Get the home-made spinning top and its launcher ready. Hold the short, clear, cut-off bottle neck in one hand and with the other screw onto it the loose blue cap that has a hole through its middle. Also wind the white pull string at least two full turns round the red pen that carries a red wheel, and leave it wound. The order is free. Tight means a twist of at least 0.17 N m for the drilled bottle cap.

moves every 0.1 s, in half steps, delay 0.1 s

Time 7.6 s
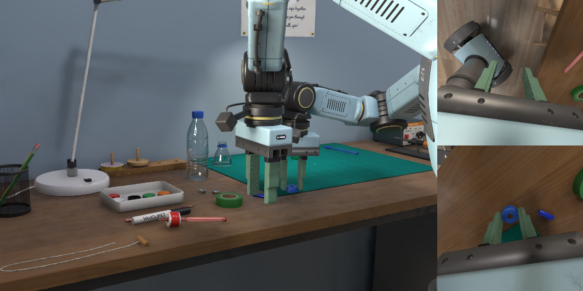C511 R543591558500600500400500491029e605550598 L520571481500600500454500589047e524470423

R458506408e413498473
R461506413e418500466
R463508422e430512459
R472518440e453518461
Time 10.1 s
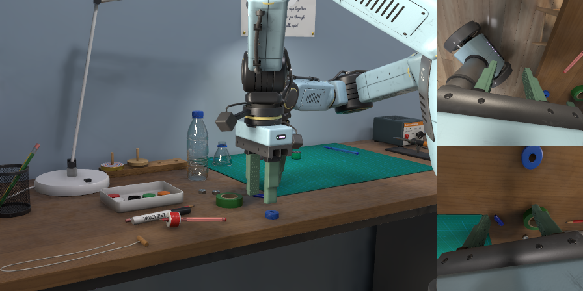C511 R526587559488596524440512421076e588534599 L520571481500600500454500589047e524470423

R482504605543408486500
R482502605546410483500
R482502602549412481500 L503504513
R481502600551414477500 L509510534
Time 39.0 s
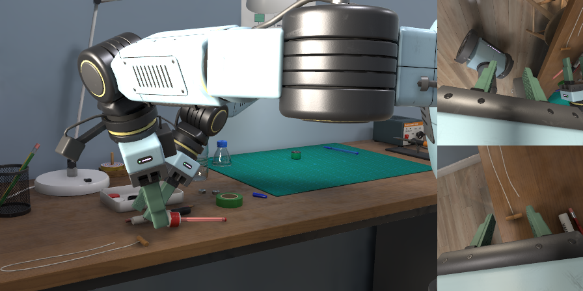C511 R467587493450582473452500588057e546518557 L481563432517594530470476592048e527508366

R492552496
R495530494 L502500499
R497510500
hold
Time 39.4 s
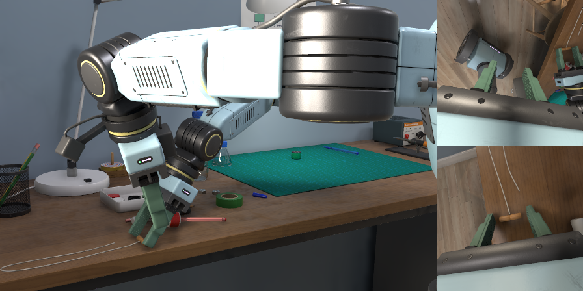C511 R466596492451582471449500586057e546523554 L481563432517594530470476592048e527508366

R500502500500500500493
hold
R500502500500500500493
hold
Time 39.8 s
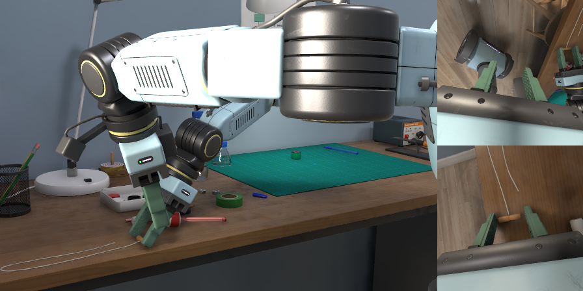C511 R465596493450582471449499586044e546523554 L481563432517594530470476592048e527508366

R500502497500500500493
hold
R502502499499500498493
R502502499
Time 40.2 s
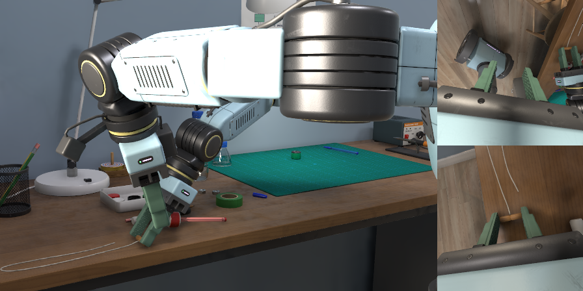C511 R465596492450582471449499586039e546523554 L481563432517594530470476592048e527508366

hold
hold
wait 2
R512476506
R525450515498498501500 L499502506
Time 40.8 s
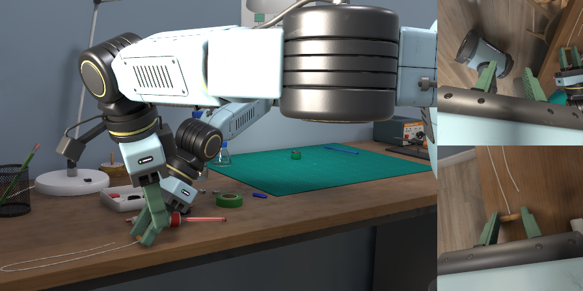C511 R467595493451582471449500586039e546522556 L481563432517594530470476592048e527508366

R542436530490496516500 L499506527
R560440536480494532500 L497512554e477496535
R570448541472492541500e589542629 L495516576e468496552
R572454542467490545500e614590621 L494518588
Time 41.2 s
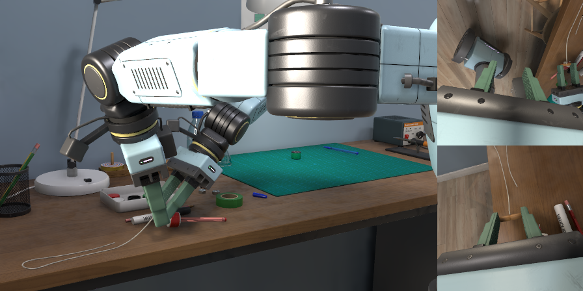C511 R478582500438566459445500584039e558521578 L480565442517594530470476592048e522507373

R580456548468486544500e627586606 L493524593
R586456552475482539500e627556587 L494522597
R590462551483478524500e609506571 L494520597
R593470551490476510500e588454560 L494522600500498500500
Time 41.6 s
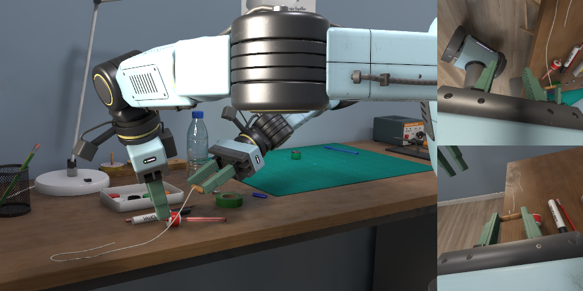C511 R497573510430540440435500576039e584532597 L478570463518594530470476592048e515509389

R592472549495474504500e573418552 L493522599
R594472550498470501500 L494522600
R594472550500470500500 L494522597
R596472551500472500500 L494522597
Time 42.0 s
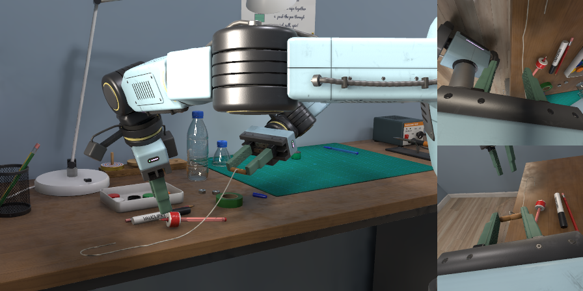C511 R517567521443538427421500561039e599513606 L477575485518594530469476592048e511513409

R586478546500474500500e572442516 L493522599
R569482537499478498500e562474509 L493522599
R542492523500486497500e541490506 L494520588
R516498510e513498500 L496516571
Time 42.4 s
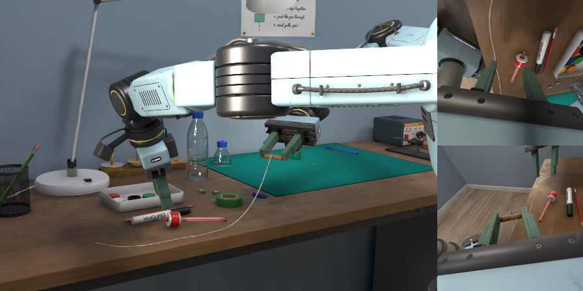C511 R532563529455538419413501549039e612505609 L475579505518594530469476592048e514518433

Re503498500 L496510542
R498500501
hold
hold
